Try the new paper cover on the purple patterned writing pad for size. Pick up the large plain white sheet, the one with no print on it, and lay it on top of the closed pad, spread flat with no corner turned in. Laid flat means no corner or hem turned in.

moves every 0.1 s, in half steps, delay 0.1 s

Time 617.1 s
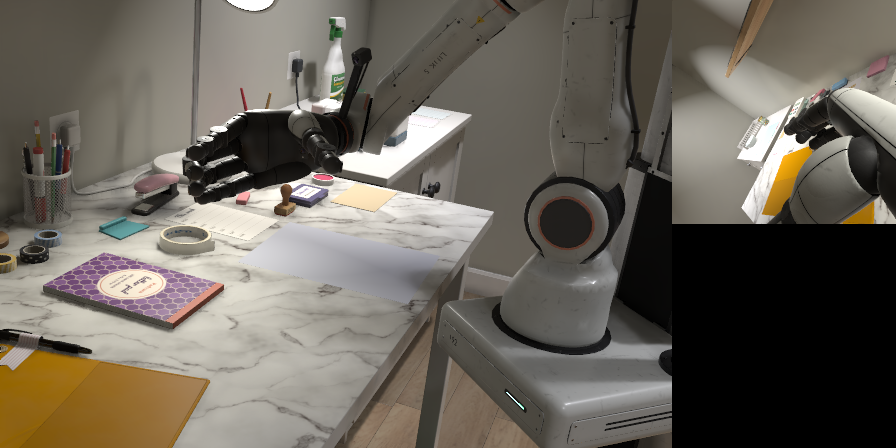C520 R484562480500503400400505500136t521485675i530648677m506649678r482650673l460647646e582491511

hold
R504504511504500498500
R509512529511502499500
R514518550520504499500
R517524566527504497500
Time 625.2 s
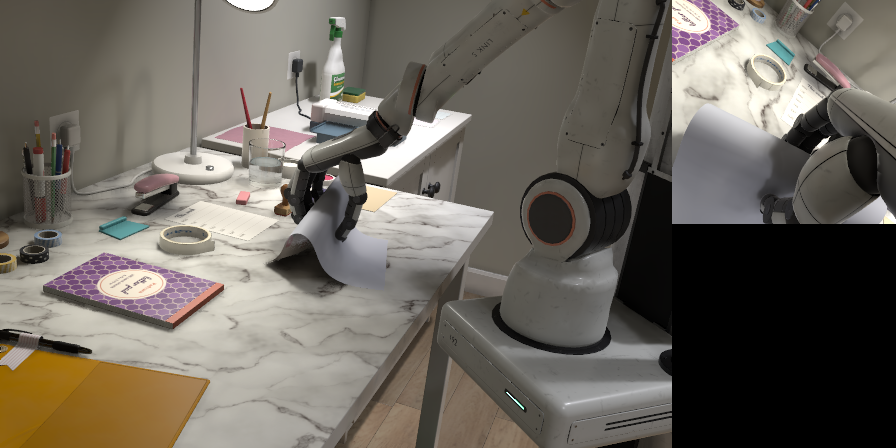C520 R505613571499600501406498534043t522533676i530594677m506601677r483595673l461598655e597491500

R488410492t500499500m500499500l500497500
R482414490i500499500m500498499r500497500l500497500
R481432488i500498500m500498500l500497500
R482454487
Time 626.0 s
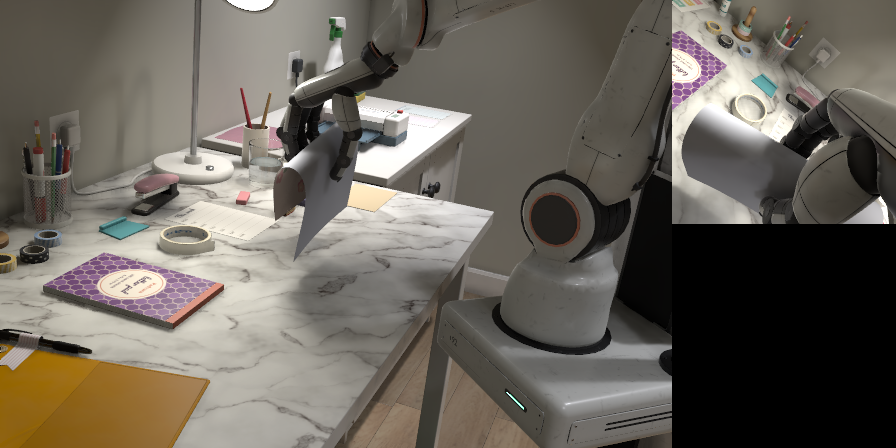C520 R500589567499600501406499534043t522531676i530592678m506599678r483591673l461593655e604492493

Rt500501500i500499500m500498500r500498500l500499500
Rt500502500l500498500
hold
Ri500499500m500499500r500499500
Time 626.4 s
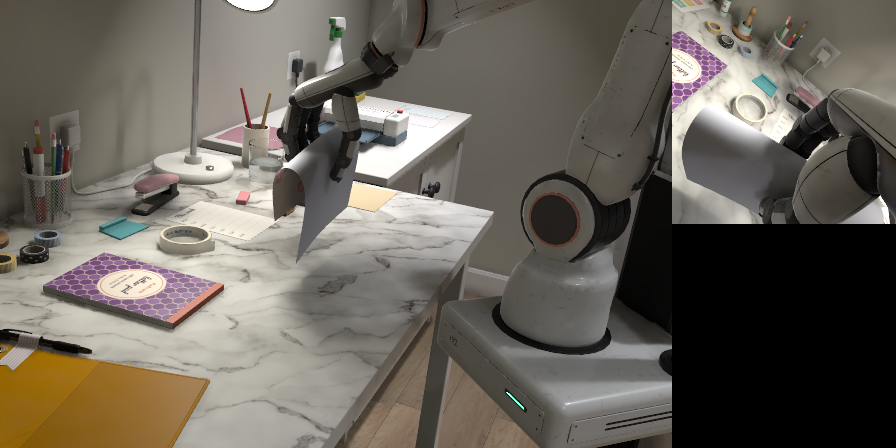C520 R500589567499600501406499534041t522532677i530591678m506597678r483589673l461592655e604492493

Rt500501500i500498500r500499500l500499500
Rt500501500m500499500
Rt500502500m500499500r500499500l500499500
Ri500499500r500498500l500499500
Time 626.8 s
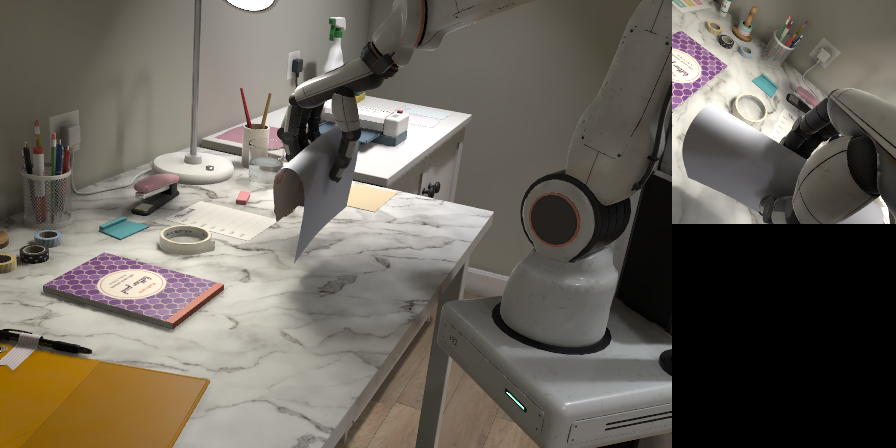C520 R500589567499600501406499534039t522533677i530590678m506596678r483588673l461591655e604492493

Ri500499500m500499500l500499500
Rt499502500i500498500m500499500l500498500
Rr500499500
Rm500498500
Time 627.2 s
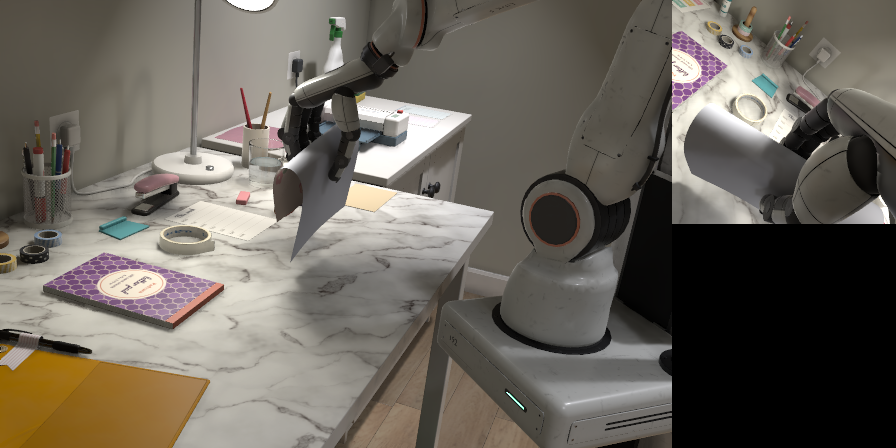C520 R500589567499600501406499534036t521534677i530588678m506595678r483586673l461589655e604492493

Rt500502500i500498500r500498500l500499500
hold
Rm500499500l500498500
Rt500502500i500498500m500498500r500498500
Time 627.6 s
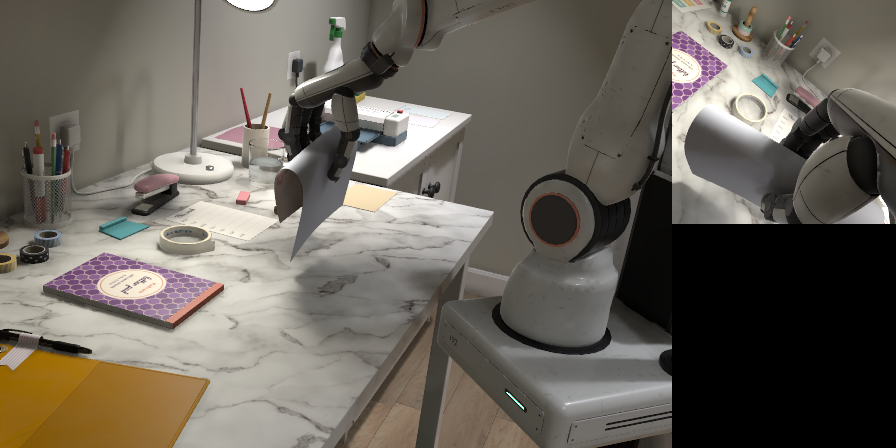C520 R500589567499600501406499534033t521536677i530587678m506593678r483585673l461588655e604492493

hold
Rl500499500
Rt500502500i500498500m500498500r500498500l500498500
hold
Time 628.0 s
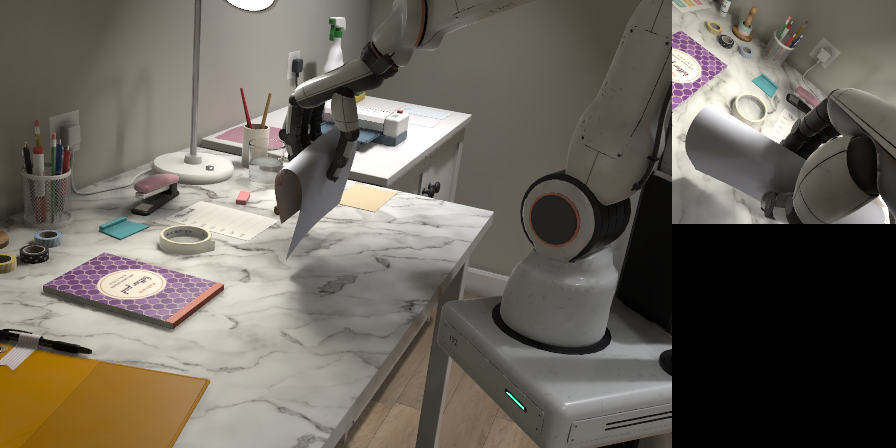C520 R500589567499600501406499534029t521537677i530585678m506591678r483583673l461586655e604492493

Rt500502500i500498500
Rt500502500i500498500m500498500r500498500l500498500
Rt500502500
Rt500502500i500498500
Rt500503500i500498500m500499500r500498500l501498500
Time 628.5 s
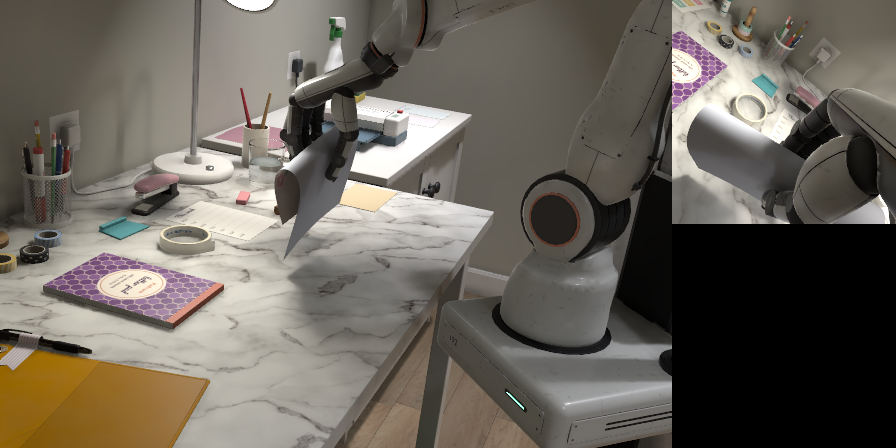C520 R500589567499600501406499534024t522540677i530583678m506588678r483580673l460583655e604492493

R499500499m500498500
R489498485i500498500
R474498469t500502500i500497500m500498500r500498500l500498500
R459498450t500502499
R448500438t500503499m500498500r500498500l500498500
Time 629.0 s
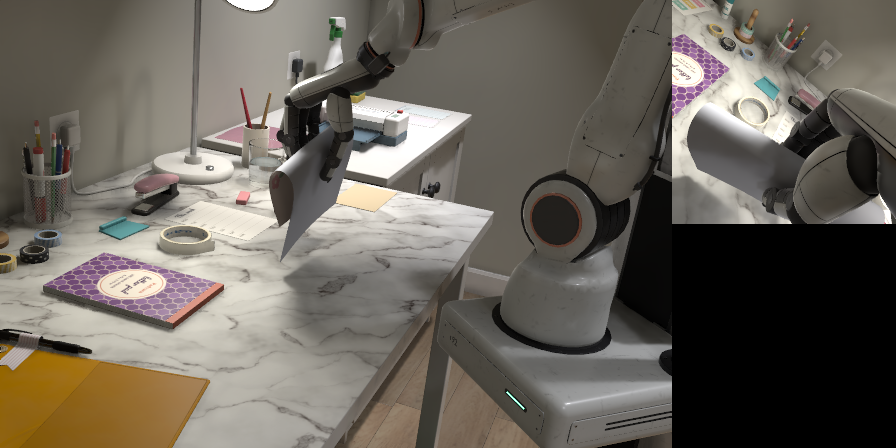C520 R496589563499600501406499534019t522542677i530580679m506586678r483578673l461581655e605492495

R439498427500502503500i500498499
R433498422l500499500
R431498418499502501500
R431498418499502501500
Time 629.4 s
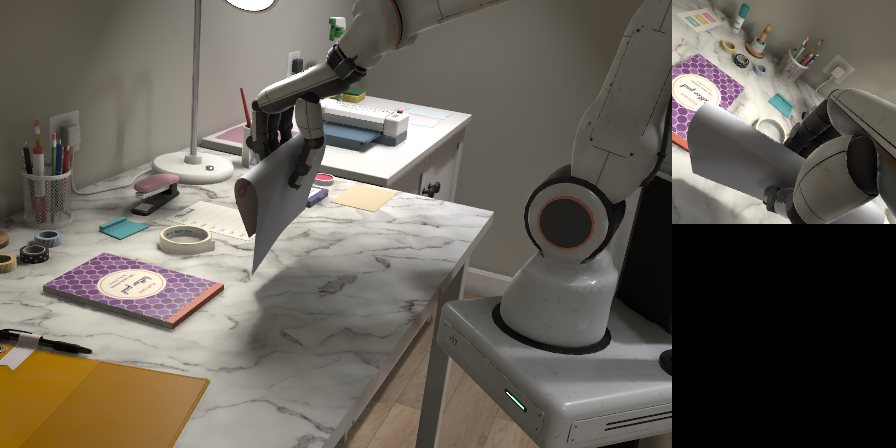C520 R485589550499600501406498535016t522544676i530578678m506584678r483576673l461579655e606492499

R433500419
R433502419497502503500
R437502423
R442504427
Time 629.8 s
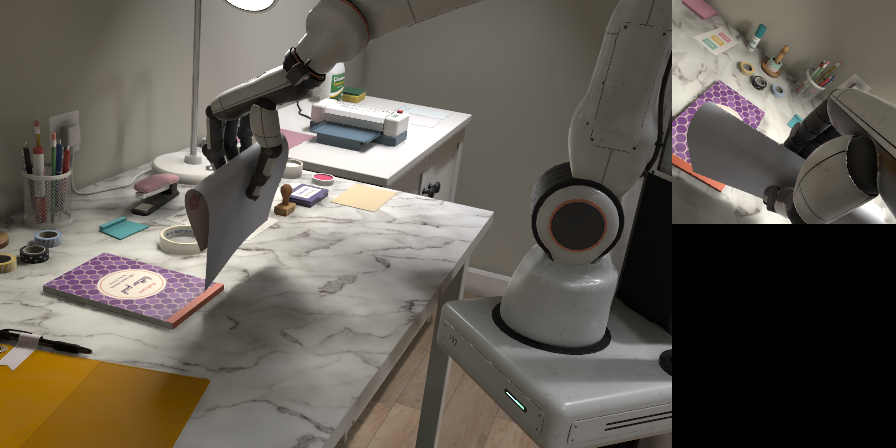C520 R468589530499600501407499537016t522544676i530578678m506584678r483576673l461579655e596490506

R448504438
R457504449
R465504458497502503500
R472504468
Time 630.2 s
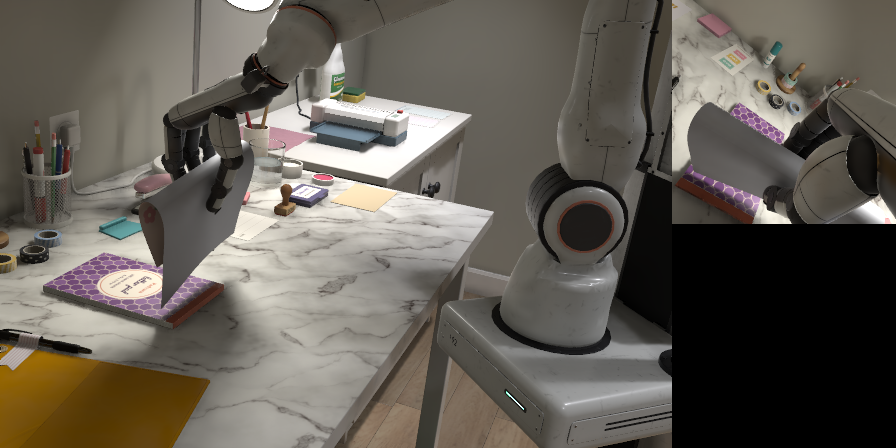C520 R457590517499600501407498538016t522544676i530578678m506584678r483576673l461579655e586490507

R486502482499500501500
R497500495
hold
hold
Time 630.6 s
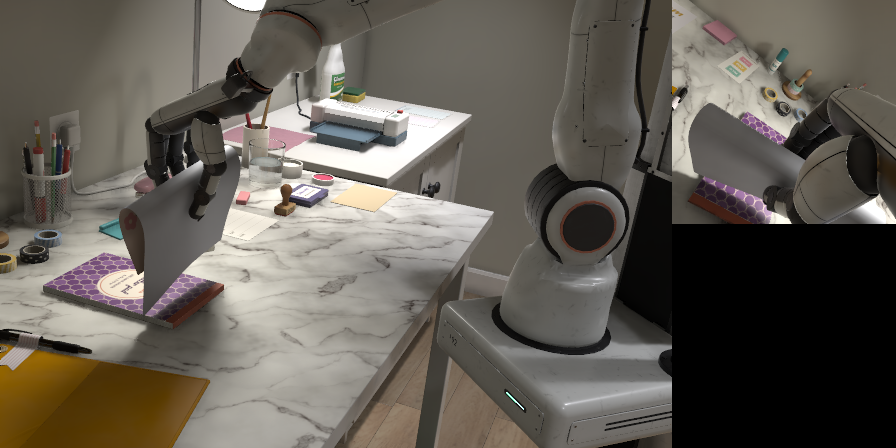C520 R455591513498600501408498538016t522544676i530578678m506584678r483576673l461579655e584490507

hold
hold
hold
R501498501
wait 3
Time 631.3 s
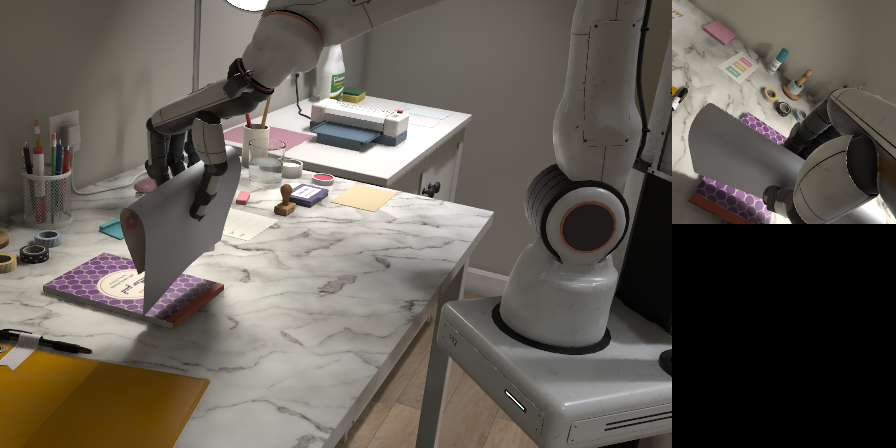C520 R455591514498600500408498538016t522544676i530578678m506584678r483576673l461579655e585490507

R514502496491500495500
R527506494481500491500
R538512491477500493500
R542518489478498494500
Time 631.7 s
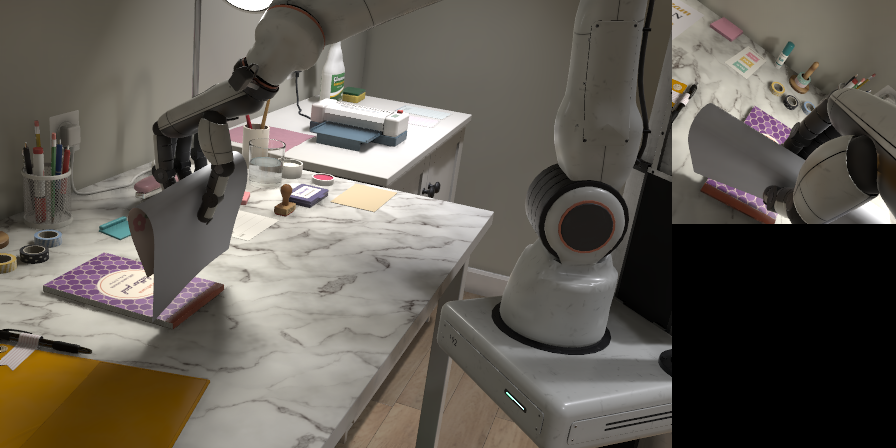C520 R460593512502599489408506538016t522544676i530578678m506584678r483576673l461579655e587490507

R531526492487500499500
R513534498498502506500
R490534505507502514500
R474528512508502521500
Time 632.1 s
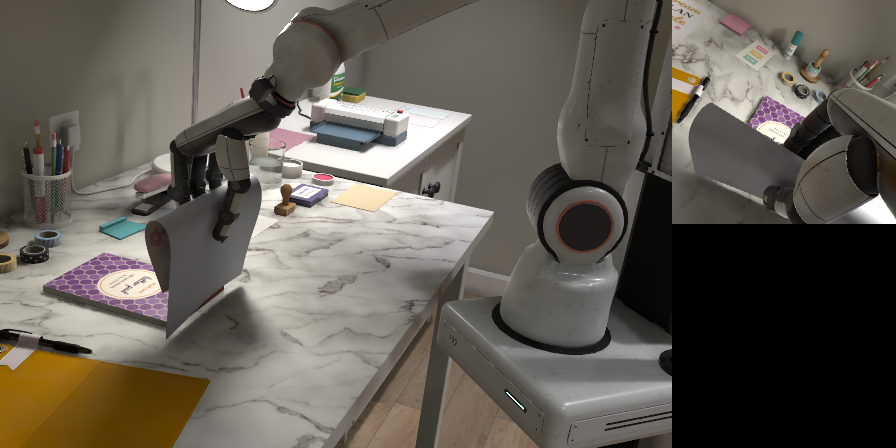C520 R463599510500599485408506538016t522544676i530578678m506584678r483576673l461579655e589490507

R470520513508502521500t499496500i500507501m499506500r499508501l499508501
R471516512507504517500t499487500i500520501m499515500r499519501l499519501
R472514510505502515500t500482500i500525500m500517499r500526500l499525501
R478510510505502512500t500485500i500516499m500515500r501518499l500518500
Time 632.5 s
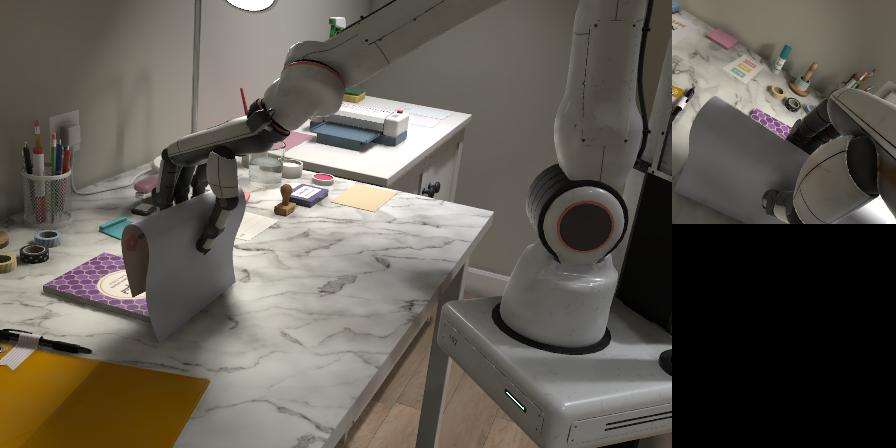C520 R456603514486599491409491539034t521537676i530591679m505594678r482589674l460592656e585490507

R484508510505502510500i500513499m500511500r501511499l502512499
R485506508503502508500r500508500l501509498
R486508507502502507500i500505500
R486508507503502508500
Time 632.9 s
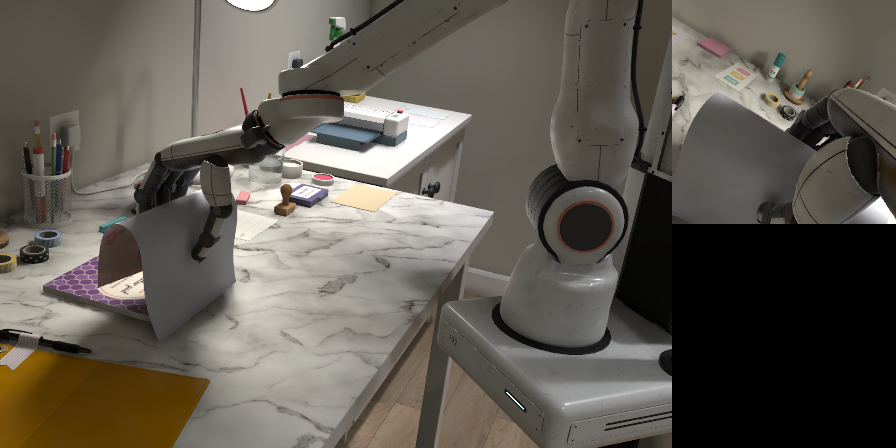C520 R451606516479598494410483540062t521525676i530608678m505608678r482607673l461611655e580491507

R485506508503502508500l500501500
R483508507503502508500
R482508508503502508500
R483508507503500508500
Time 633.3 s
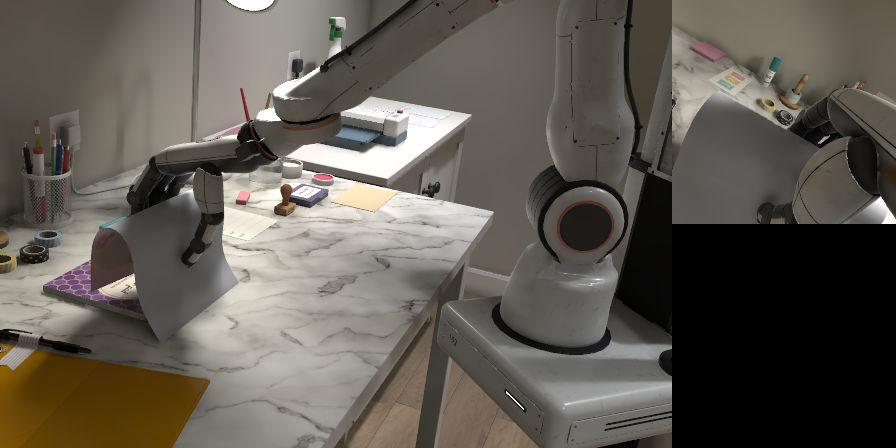C520 R447608518473596497412477540062t521525676i530608678m505608678r482608673l461612655e576491507

R482510508504502511500
R481512510505502512500
R482512508505502512500
hold
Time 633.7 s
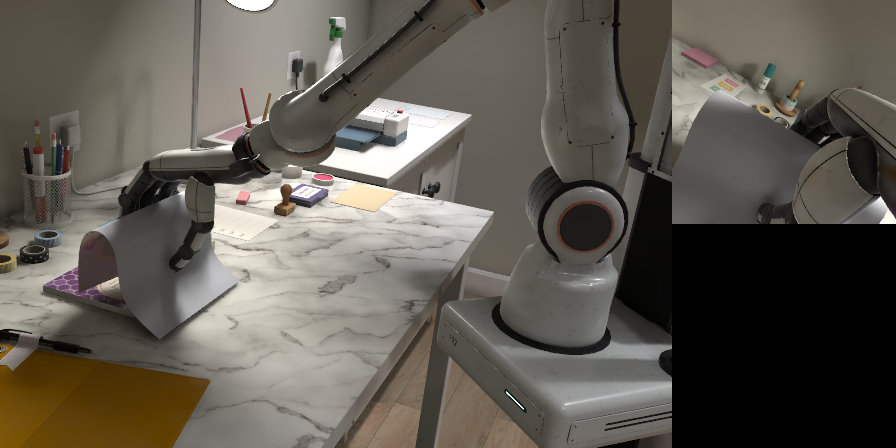C520 R443610520467594500414470540062t521524676i530608678m505608678r482609673l461612655e572492508

R499500499
hold
hold
R497514503501500501500t500498500i500502500m500502500r500502500l500502500
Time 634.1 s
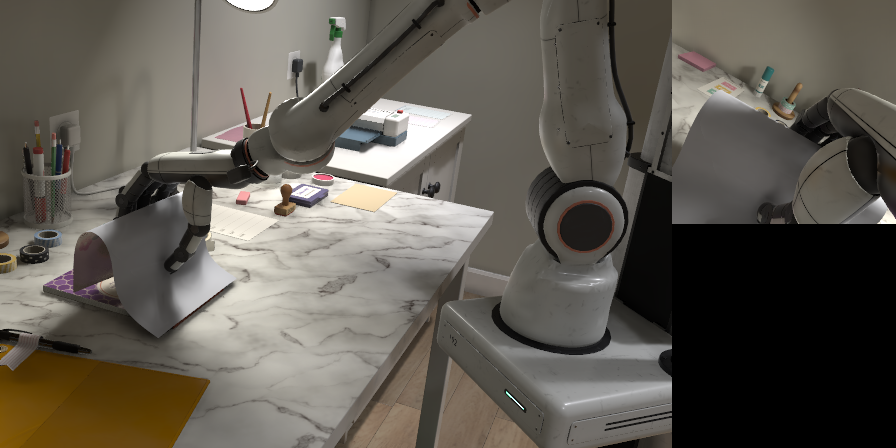C520 R442610520465594501415468541062t521524676i530608678m505608678r482609673l461612655e570493508

R495528503503500503500t500497500i500503500m500503500r500504500l500503500
R493532505504500504500t500496500i500503500m500504500l500504500
R495528503t500498500
R499520501
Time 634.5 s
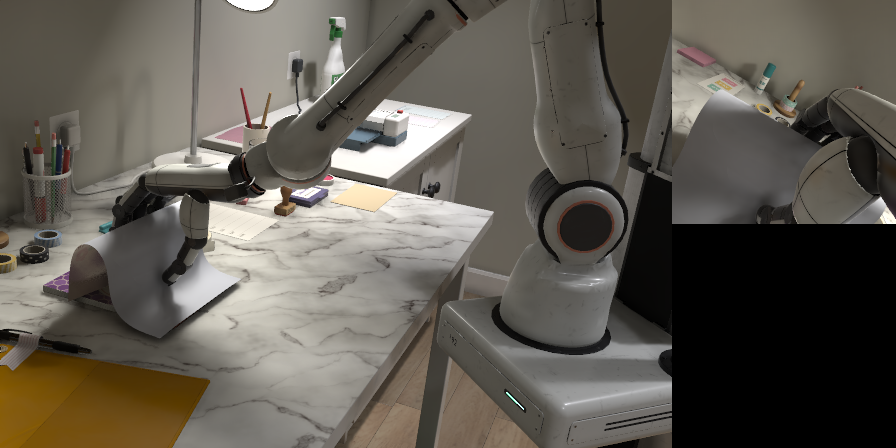C520 R440617521463593503415465540069t521521676i530612678m505612678r482612673l461616655e564494508

R500512500
hold
hold
hold
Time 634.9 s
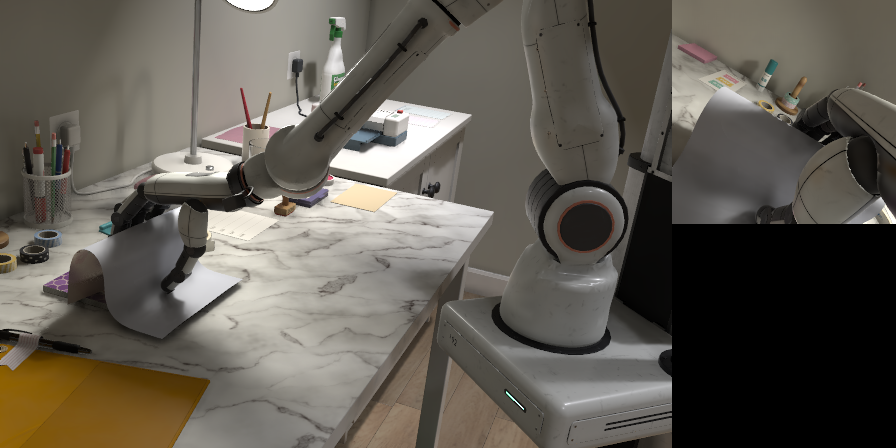C520 R440618520463593503415465540070t521521676i530612678m505612678r482612673l461616655e562495508

R501500501501500501500
R503502500
R503506500t501498500i500501500m500501500r500502500l500501500
hold
R499504501t500495501i500503500m500502500r500503500l500502500
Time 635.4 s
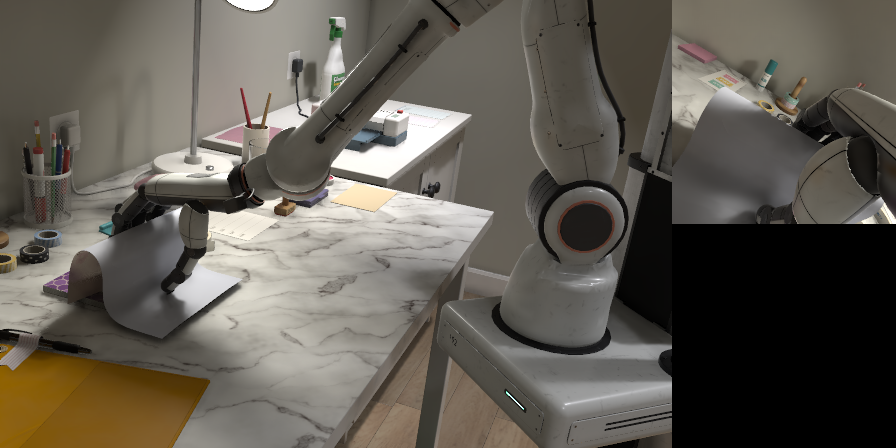C520 R440619521463593503415464539069t521522676i530612678m505612678r482613673l461616655e562495508

R495502503500500503500t500489501i500507500m500507500r500507500l501503500
R490500505t500493501i500502500m500502500r500502500l500502500
R489500506t500488500i500505500m500506500r500506500l501502501
R486500507t500492500i500501500m500501500r500501500l500503500
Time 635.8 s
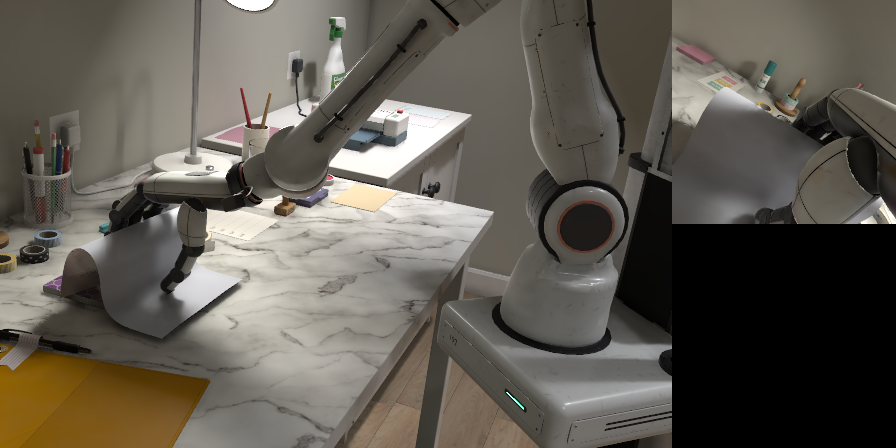C520 R438618521462593503415464540080t521516677i530617678m505617678r482618673l461619655e562495508

R486500507501500501500t500487499i500507500m500507500r500507500l500507500
R486500507t500492499i500503500m500503500r500503500l500505500
R486498507t500489499i500508500m500508500r500508500l501504499
R488500505t499494499i500503500m501504500r500503500l500503499
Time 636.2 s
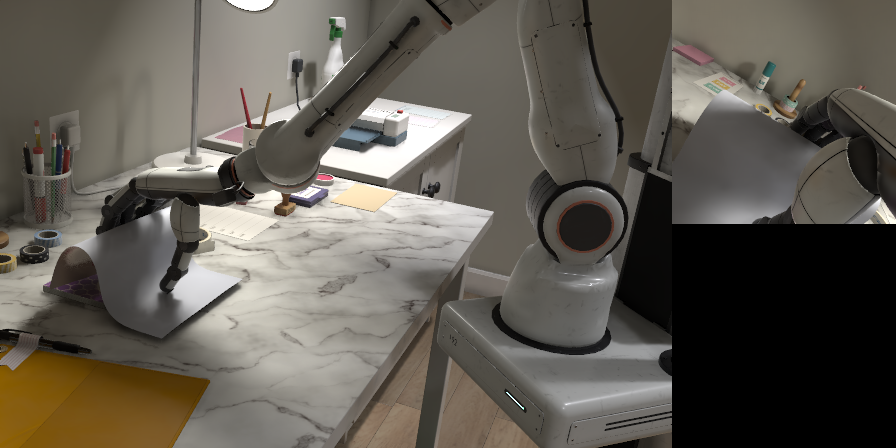C520 R435617523463593503415465540098t522504676i530623678m505623678r482624673l461627655e560496509

R488500505t499491499i500508500m501508500r500508500l500508497
R489500506t499496500i500504500m500504500r500504500l499508497
R490500505t500493500i500508500m500508500r500509499l499510496
R495500503t500491500i500511500m500511500r500511499l499510496
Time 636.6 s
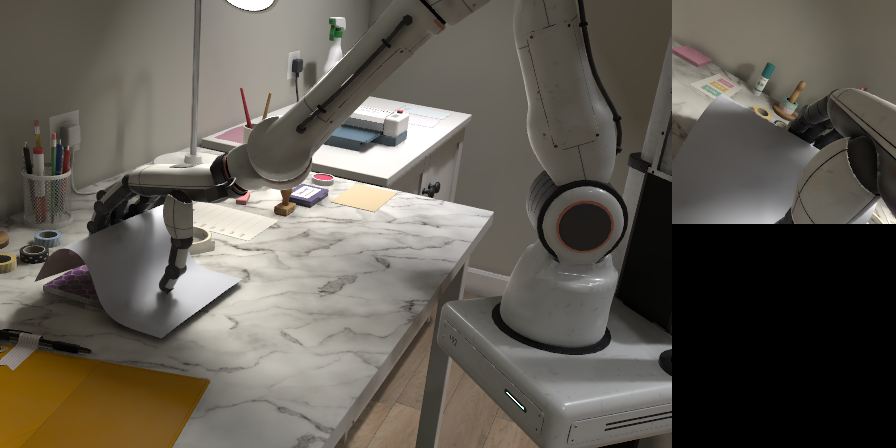C520 R433617524463593503415465540114t522495675i530630678m506630678r482631673l462631654e559496509

Rt500489499i500515500m500516500r500516500l500509496
Rt500487497i500512499m500514500r500513500l499513494
Rt500488496i500507499r500508500
R503504500
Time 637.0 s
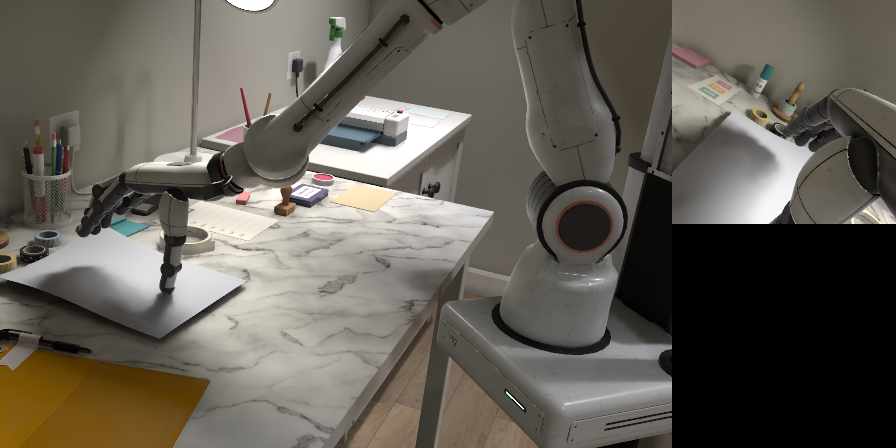C520 R432616524463593503415465540136t522486676i530647678m506646678r482647673l461641649e558496509

Rt500495498
Rt500498499
Rt501501500
Rt501503501
Rt501506502
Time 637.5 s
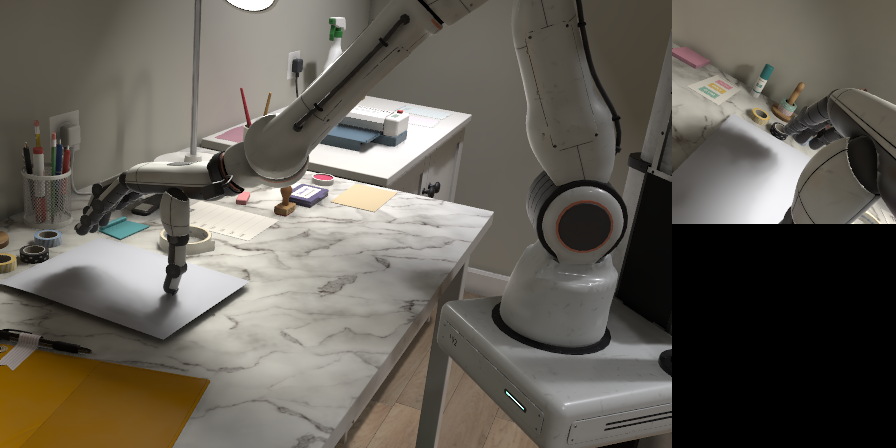C520 R432616524463593503415465540136t522483674i530649677m506649678r482650673l460647646e559496509

R500504500t501507502
Rt500506502
hold
hold
Rt500504501
